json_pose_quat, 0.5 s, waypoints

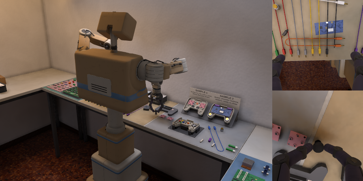R 350 -88 48, 1 0 -100, -33 95 0, 21, tips 0 -17 146, 0 20 147. L 316 317 201, 0 0 -100, 0 -100 0, 126, tips 0 75 146, 0 -74 147. Base. Camera -980 -937 793, 74 58 -35, 61 -79 0
{"right": {"position": [0.350, -0.088, 0.048], "rotation": [0.003, -0.165, 0.986, -0.001], "gripper": 0.021, "thumb": [0.000, -0.017, 0.146], "index": [0.000, 0.020, 0.147]}, "left": {"position": [0.316, 0.317, 0.201], "rotation": [0.000, 1.000, 0.000, -0.001], "gripper": 0.126, "thumb": [0.000, 0.075, 0.146], "index": [0.000, -0.074, 0.147]}, "base": [0.000, 0.000, 0.000]}

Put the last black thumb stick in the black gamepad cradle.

{"right": {"position": [0.333, -0.202, 0.085], "rotation": [0.002, -0.165, 0.986, -0.001], "gripper": 0.018, "thumb": [0.000, -0.016, 0.145], "index": [0.000, 0.018, 0.146]}, "left": {"position": [0.316, 0.316, 0.201], "rotation": [-0.001, 1.000, 0.000, -0.001]}, "base": [0.000, 0.000, -0.001]}
